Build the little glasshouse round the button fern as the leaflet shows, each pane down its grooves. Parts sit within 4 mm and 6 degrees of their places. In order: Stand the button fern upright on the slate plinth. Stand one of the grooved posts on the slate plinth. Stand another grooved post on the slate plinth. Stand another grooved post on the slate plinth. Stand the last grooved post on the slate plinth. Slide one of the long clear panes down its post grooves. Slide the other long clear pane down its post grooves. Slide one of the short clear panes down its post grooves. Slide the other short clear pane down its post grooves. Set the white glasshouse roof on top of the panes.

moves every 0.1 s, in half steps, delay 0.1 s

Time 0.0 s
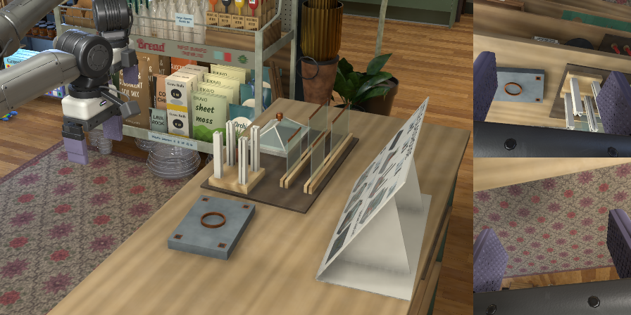C528 R434636507500600500457500410094e377601450 L427645602500600500543500590094e393590675

hold
B500505500
B500518500
B500534500
B500545500
B500546500
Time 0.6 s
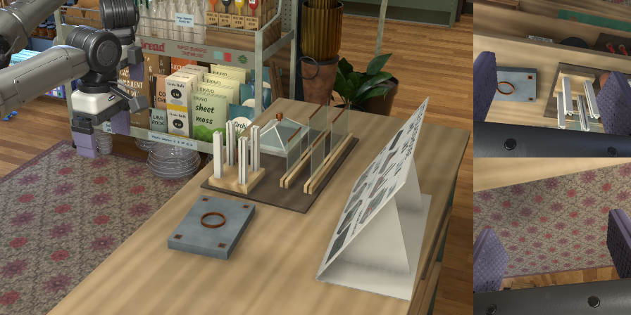C528 R440636521500600500457500410094e382601461 L434645615500600500543500590094e398590686

B500536500
B500519500
hold
hold
hold
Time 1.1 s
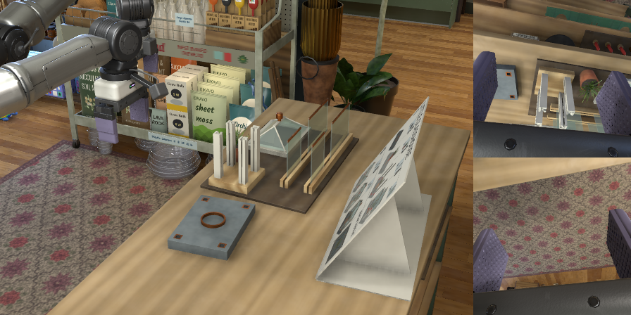C528 R443636527500600500457500410094e386601470 L437645621500600500543500590094e402590695

hold
hold
hold
R500498500 L500498500
R500488500e500488500 L500488500e500488500
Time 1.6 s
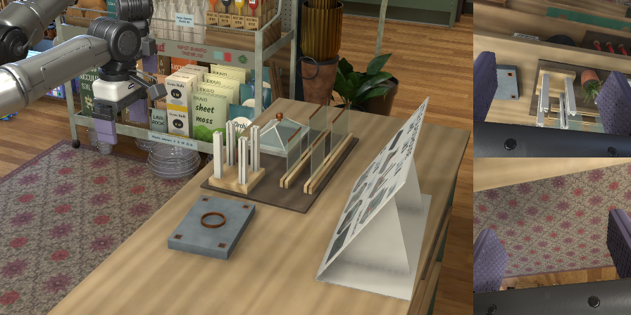C528 R443636527500600500457500410094e386601470 L437645621500600500543500590094e402590695

R500470500e500470500 L500470500e500470500
R500454500e500456500 L502456500e500456500
R500448500e500452502 L502448500e498452500
R500450500e500454502 L500450500e498456500
R500458500e500458500 L498456500e500460500
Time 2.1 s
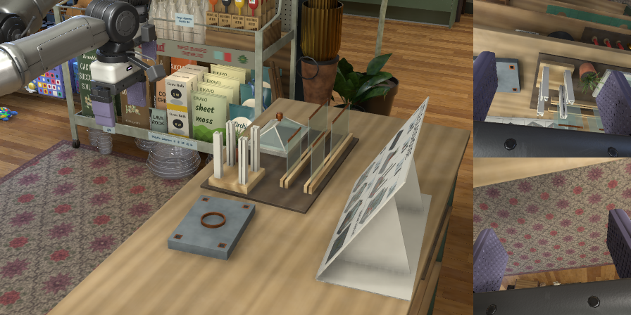C528 R443623527500600500457500410094e386591470 L437632621500600500543500590094e402580695

R500460500e500460500 L500460500e500458500
R500468500e500464498 L500468500e502462500
R502482500e500476498 L500482500e502474500
R500496500
hold
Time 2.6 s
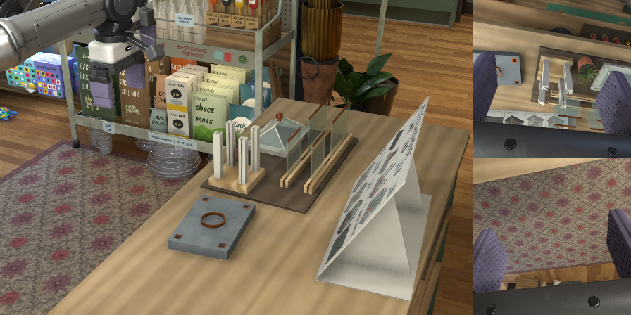C528 R443618527500600500457500410094e386583470 L437627621500600500543500590094e402572695

L500498500
hold
hold
B500505493
B500516478
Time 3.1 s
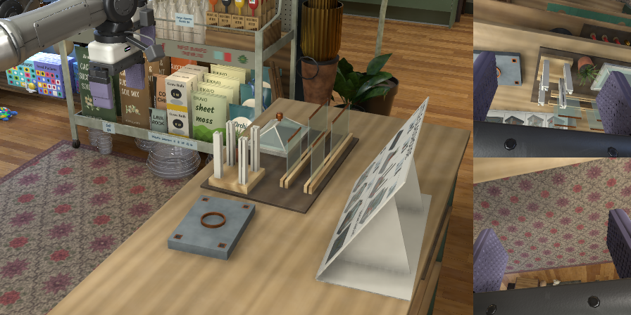C528 R443618527500600500457500410094e386583470 L437627621500600500543500590094e403572695

B500530460
B499540447
B497543443
B496539449
B496527464
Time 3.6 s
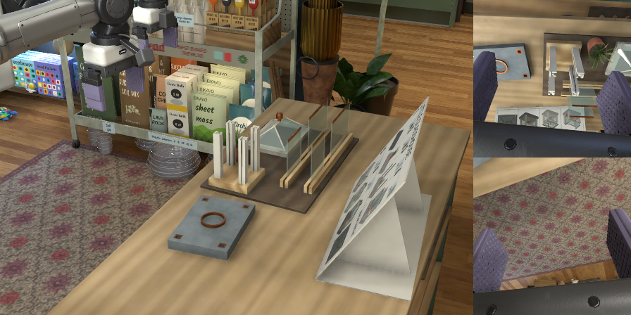C528 R442618524500600500442500419094e375583478 L452627618500600500559500581094e432572696

B498512483
hold
hold
hold
hold
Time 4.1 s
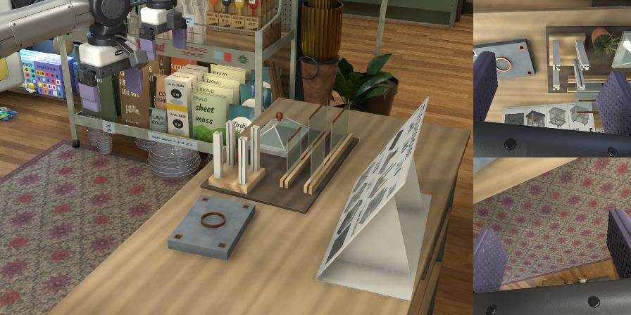C528 R441618523500600500439500421094e373583479 L454627616500600500561500579094e436572695

hold
E501500
E516505
E543513
E569521
E579523
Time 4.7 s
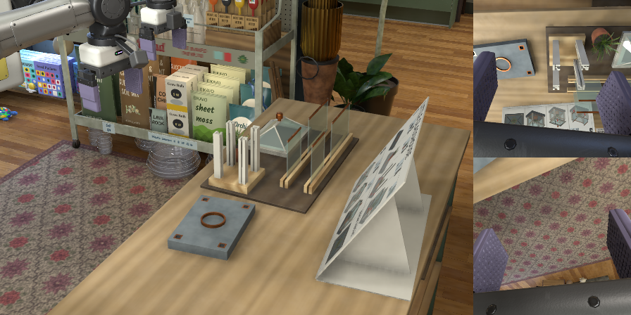C528 R441618523500600500439500421094e373583479 L455627616500600500561500579094e436572696

E565519
hold
hold
hold
hold
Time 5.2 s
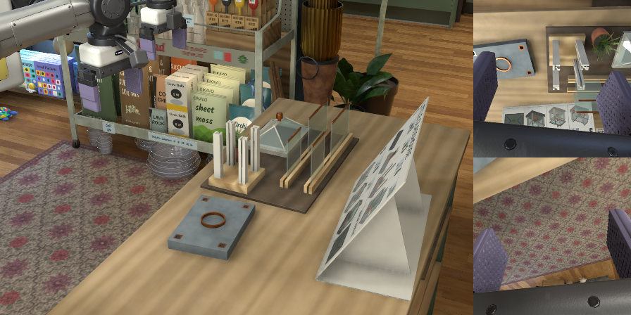C528 R441618523500600500439500421094e373583479 L455627616500600500561500579094e436572696

hold
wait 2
L510514510502510502490
L520526519505522505500
L523532524508540508500
L523530526514556511500
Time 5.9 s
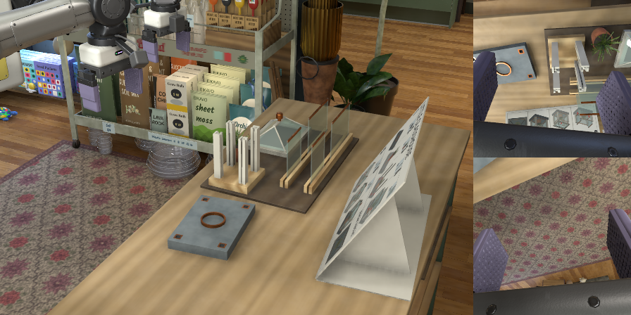C528 R441618523500600500439500421094e373583479 L457630619498600502569500572092e437576696

L525530526518566512500
L525530526520572511500
L527532527523574507500
L529530527524574503500
L529530527524574501500
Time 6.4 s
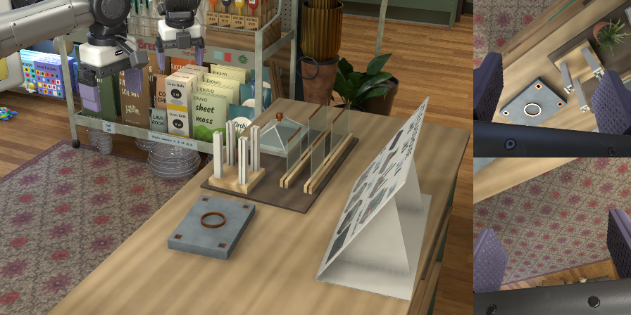C528 R441618523500600500439500421094e373583479 L464639626496597523599500517084e442572690

L529530527523574499500
L531530525522574495500
L532528523523574491500
L532528523521574488500
L534530522520574486500
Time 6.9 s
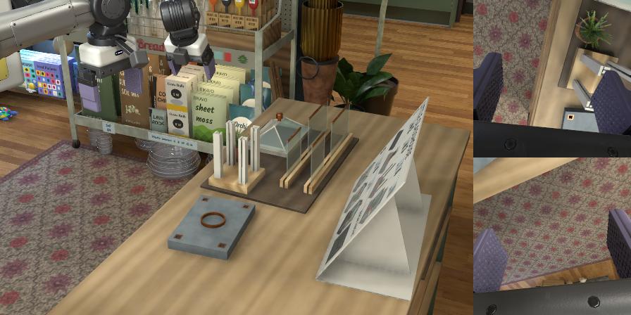C528 R441618523500600500439500421094e373583479 L472647633522590538587500450084e443572688

L534530520518574484500
L533528518515574481500
L533528518511572480500
L531528515509572477500
L532528513505574477500
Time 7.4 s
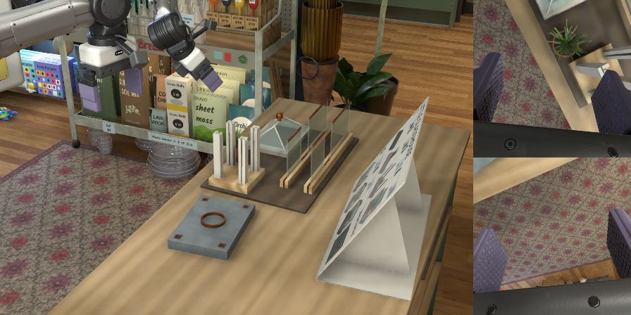C528 R441618523500600500439500421094e373583479 L482655638558579522536500407084e437574695

L530528513503574476500
L528528512499574475500
L526530512497572477500
L521532509494568480500
L515534507491562484500
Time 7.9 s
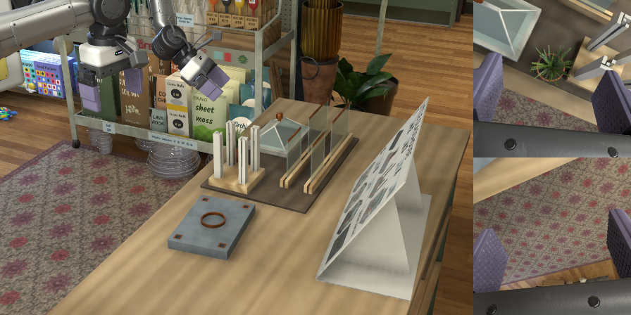C528 R441618523500600500439500421094e373583479 L489662641574563477470500405084e430574702

L507538504492546488500
L503540503496528491500
L502526500497514495500
hold
hold
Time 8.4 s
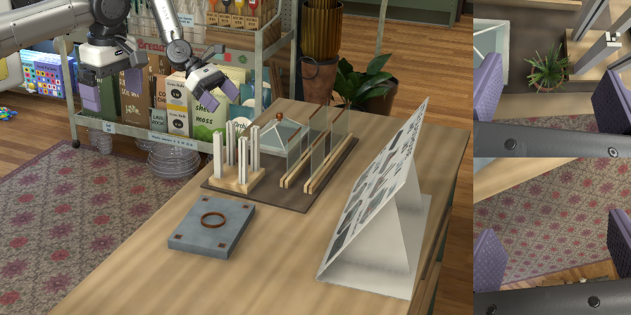C528 R441618523500600500439500421094e373583479 L491671642568556452442500418084e427584708

hold
L498520498
L498542498
L495566495502500500500
L495580495
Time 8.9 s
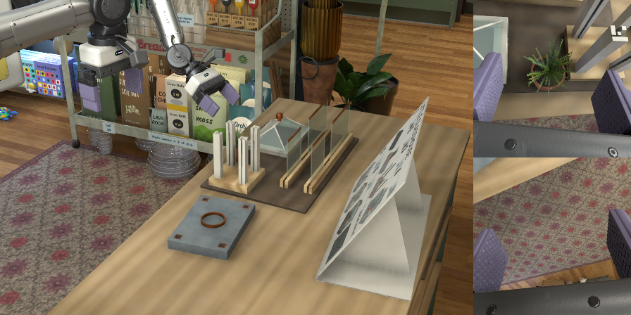C528 R441618523500600500439500421094e373583479 L490677641568556452443500418084e429590707

L495586495
L497584497
L500580498
L505572497
L512554492
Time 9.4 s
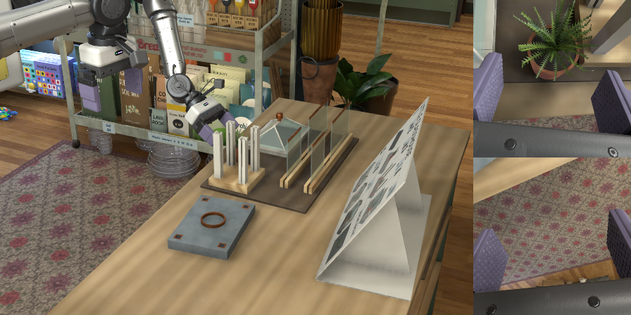C528 R441618523500600500439500421094e373583479 L490699640568556452442500418084e435608704

L519534488500500500460
L526518483500500500460
L527506481500500500460
L517500487500500500460
L505500495500500500468
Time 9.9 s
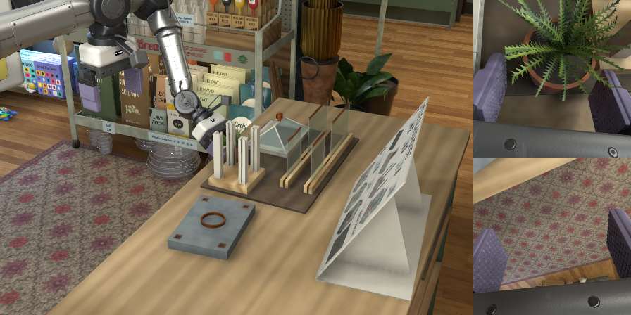C528 R441618523500600500439500421094e373583479 L496705636568556452442500418064e436616702

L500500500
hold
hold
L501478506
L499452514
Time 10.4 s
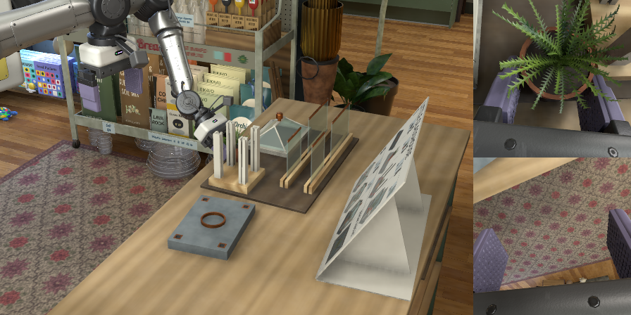C528 R441618523500600500439500421094e373583479 L496705636568556452442500418053e436614702

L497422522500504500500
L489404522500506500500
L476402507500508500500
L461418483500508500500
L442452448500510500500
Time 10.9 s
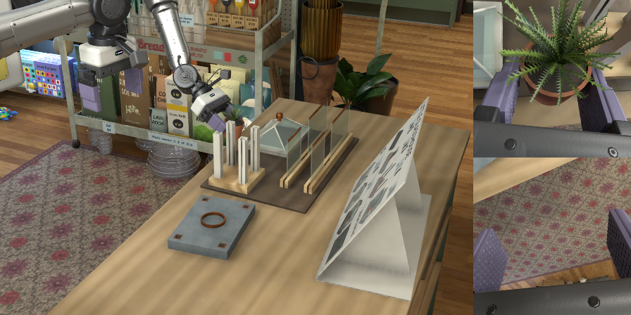C528 R441618523500600500439500421094e373583479 L491681639565556449438500421054e431594707

L428482418498512500500
L425500397498512500500
L427508387500512500500
L434510383500512500500
L441510378500512500500
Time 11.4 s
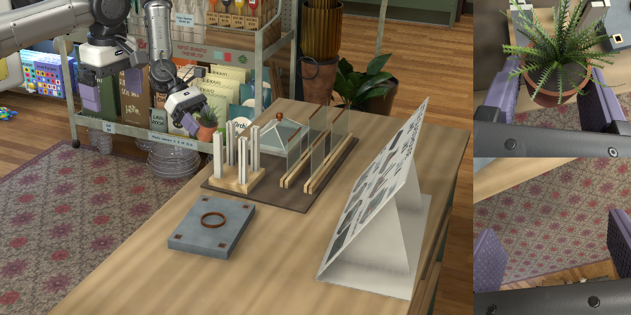C528 R441618523500600500439500421094e373583479 L472681613560556443431500428054e435605704

L457510373500512500500
L474510369498514500500e530626441
L503508367498514500500
L531508372500512500500
L555512381500512500500
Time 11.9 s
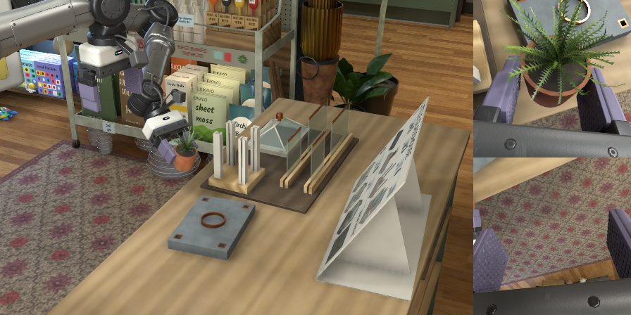C528 R441618523500600500439500421094e373583479 L467683582553556437423500436054e443636687

L569516393498512500500
L567534411498510500500
L557552431500508498500
L536558459
L518550484
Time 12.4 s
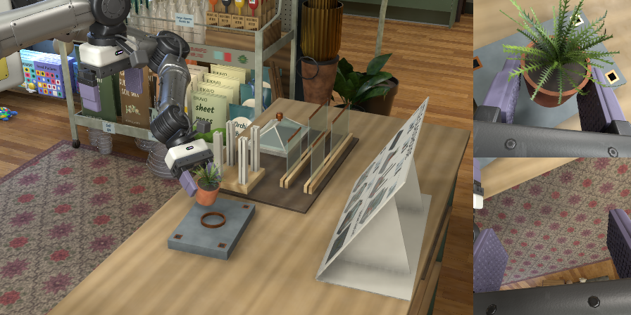C528 R441618523500600500439500421094e373583479 L483693556547556432418500443054e450648666

L506532501
L501512504
hold
hold
L502500498505500505500
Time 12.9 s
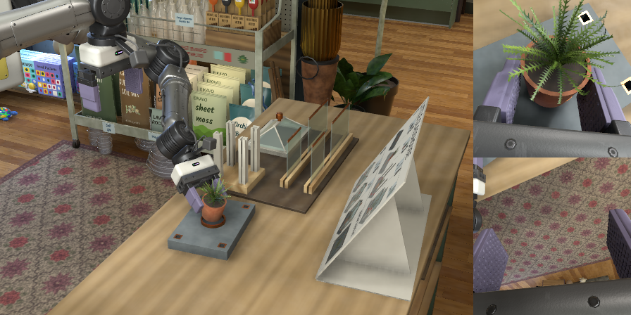C528 R441618523500600500439500421094e373583479 L483697556547556432418500443054e449650665

L505498495512500509500
L506496493519500515500
L503498495527500518500
L503500497530500521500
L503500497530502521500
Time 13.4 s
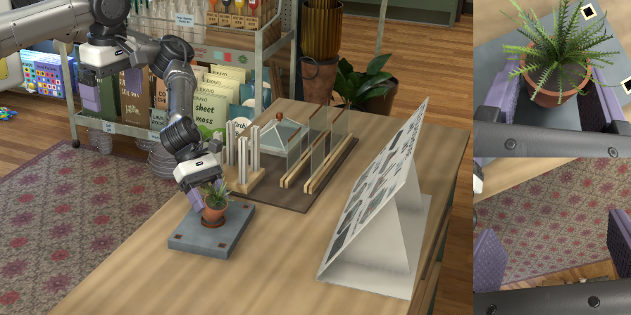C528 R441618523500600500439500421094e373583479 L484697554540571443418500443054e456643659

L501498496530502521500
L500498498530500521500
L500498498530500521500
L500498498530500521500
L501498496533500520500
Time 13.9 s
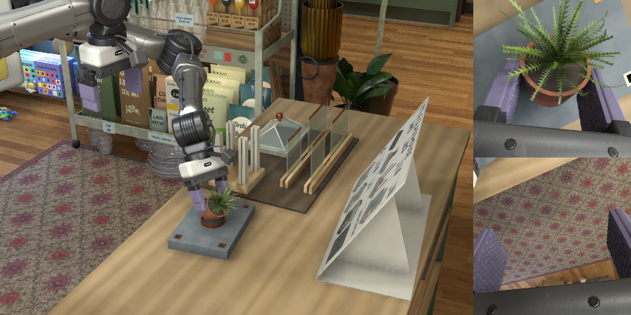C528 R441618523500600500439500421094e373583479 L485697554522592468417500444054e461638647

L501496496533500520500
L501496496530500521500
L500496498530500521500
L500494498530502521500
L501494496531502519500
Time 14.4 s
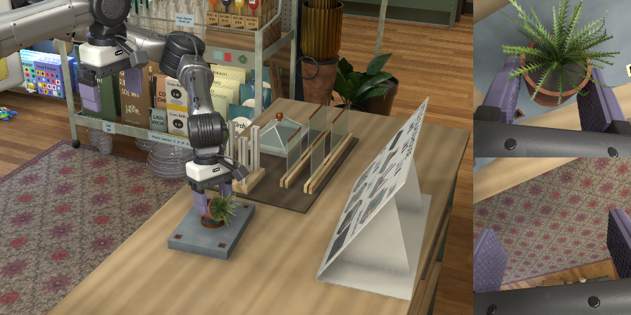C528 R441618523500600500439500421094e373583479 L485696553505600493417500444054e463635633

L503494497531500519500
L501494496529500519500
L503494495523500515500
L503496495516500510500
L503504495509500506500
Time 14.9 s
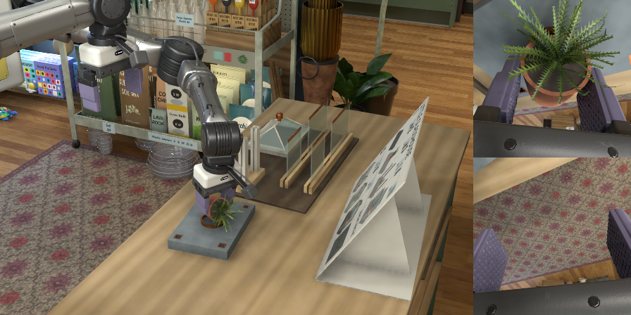C528 R441618523500600500439500421094e373583479 L485695552488598518417500445054e463633618

L503514495
L503514497
hold
hold
hold
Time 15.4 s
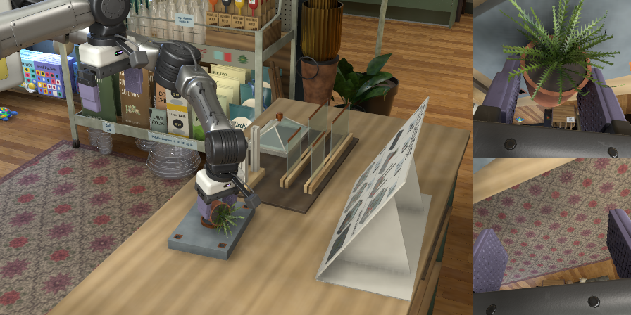C528 R441618523500600500439500421094e373583479 L486697551487597520417500445054e462634616

L500500500500500500522
hold
hold
hold
hold
hold
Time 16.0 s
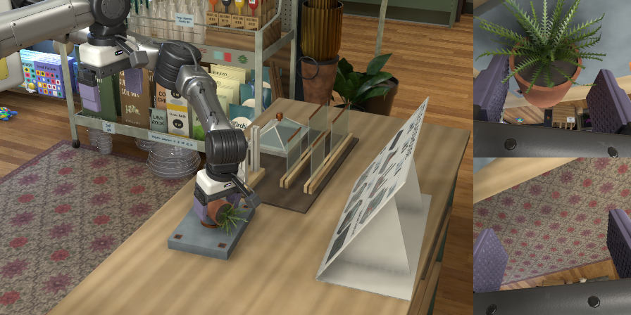C528 R441618523500600500439500421094e373583479 L486697551487597520417500445076e462634616

L500496500
L500480500
L500462500
L503448497497500497500
L504444493491500494510
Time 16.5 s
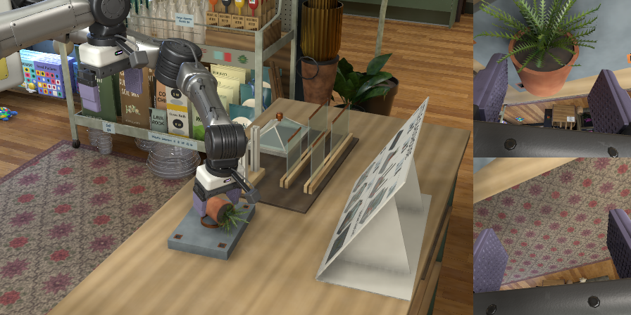C528 R441618523500600500439500421094e373583479 L486690551487597519417500445076e463632617

L509456486475498482500
L515474481459498472500
L515486479454498469500e506498567
L513486478455498472500
L513486480464498478500
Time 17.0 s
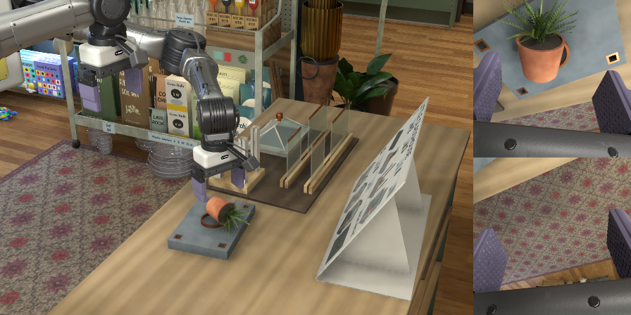C528 R441618523500600500439500421094e373583479 L489682546510599487418500443086e465630631

L509490488475500484500
L504494493488500491500
hold
hold
hold
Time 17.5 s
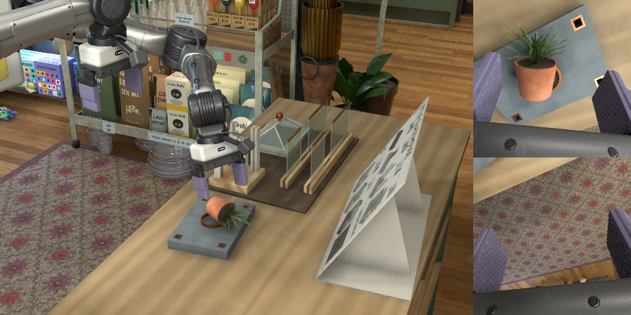C528 R441618523500600500439500421094e373583479 L490681544517595476418500443086e465630635

L499502506509498506490
L497504512519496515500
L497504516532496523500
L496504520542494532500
L493502521549492538500
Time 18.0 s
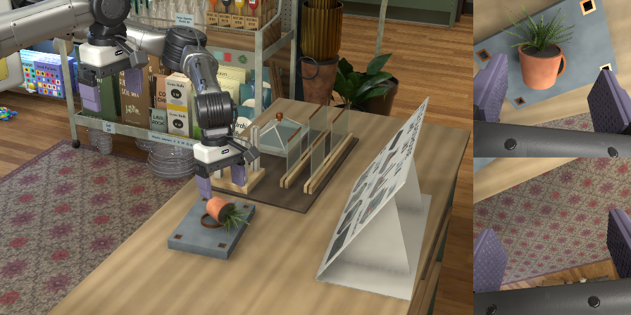C528 R441618523500600500439500421094e373583479 L489682548498600501420500439076e465629627

L493502523554490541500
L491500523554490543500
L491502521550492542500e479494401
L494516517536494531500e481494420
L497534512522496519500e479506440
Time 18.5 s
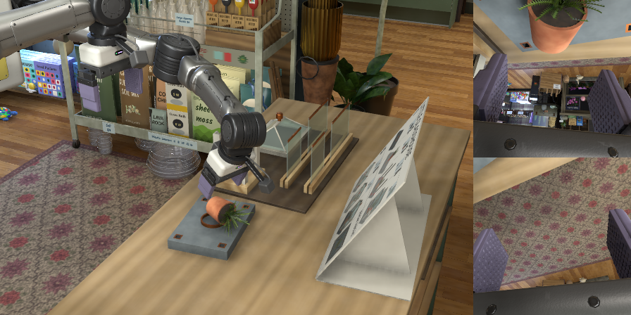C528 R441618523500600500439500421094e373583479 L488684553465585539425500434076e461627604

L498550508
L498558502503500503500
L500552500
L502538498500500498465
L502520500
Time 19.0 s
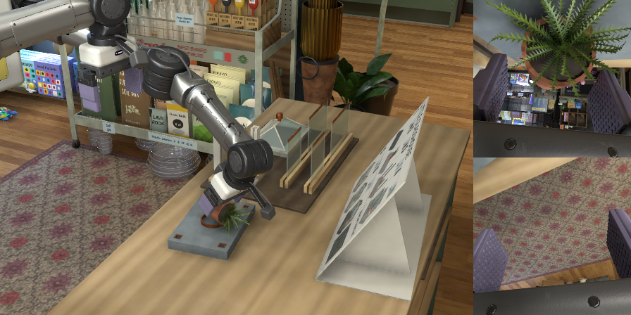C528 R441618523500600500439500421094e373583479 L487696554463583541426500433076e456633595

hold
hold
hold
hold
hold
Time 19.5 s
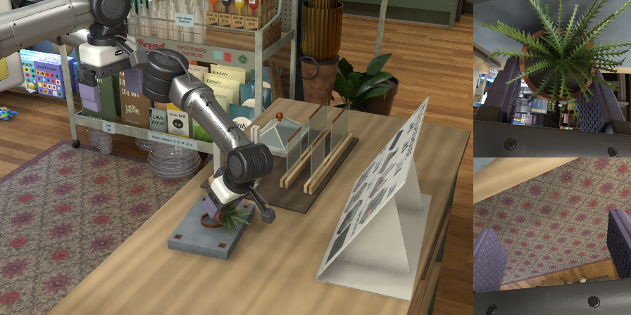C528 R441618523500600500439500421094e373583479 L487697554463583541426500433053e456633595

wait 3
L500480500
L500460500
L503450497493496494500
L501454496485490486500
L497466497474482472500
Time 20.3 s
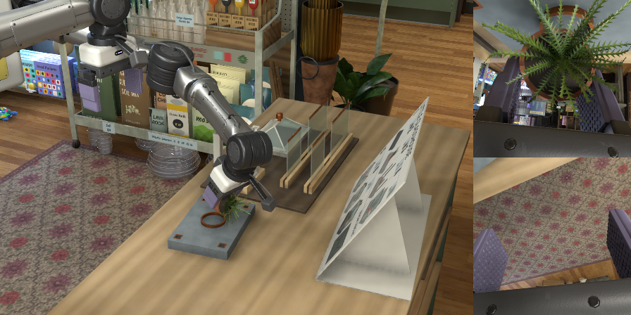C528 R441618523500600500439500421094e373583479 L488688553466587536428500431052e461629604

L495480497464474459500e531484616
L491498496460470452500e521492615
L486512497460468450500e509506605
L482520498463470447500e501514588
L484520500466470443500e498510573
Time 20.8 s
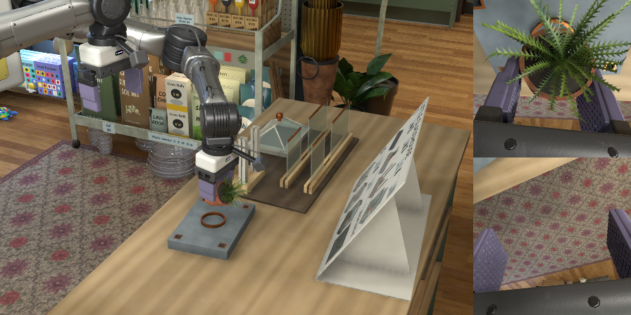C528 R441618523500600500439500421094e373583479 L484688552510599497451502413052e465628631

L485518501468470442500e494516552
L487518501472470441500
L489518502477470439500
L493518503481468438500
L498518502484470441500
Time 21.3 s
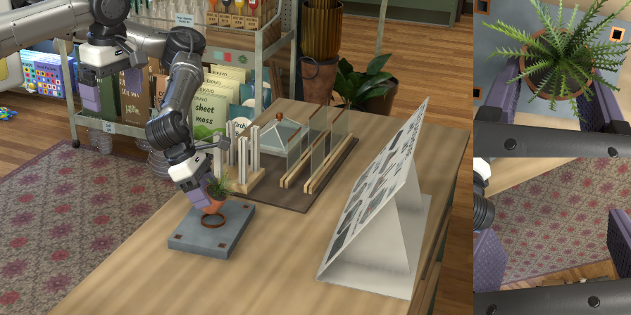C528 R441618523500600500439500421094e373583479 L482693553558580486475501403052e463636639

L502518502488474446500
L503518503493482457500
L502518502498488471500
L502510500499492485500
hold
